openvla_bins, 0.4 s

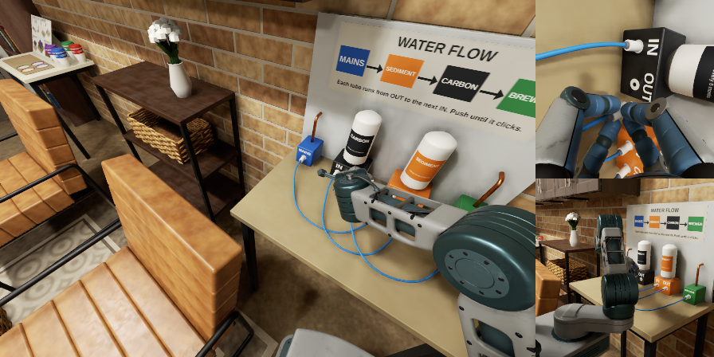R 296 21 767, 37 2 93, 86 -40 -33, 11, tips 0 -20 156, 7 0 157, 0 10 158, -20 0 156. Base. Camera 656, 0 -70 -72

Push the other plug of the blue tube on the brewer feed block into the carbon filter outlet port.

132 126 161 128 138 139 0 128 128 128 128 128 128 128 128 128 128 128 128 128 128 128
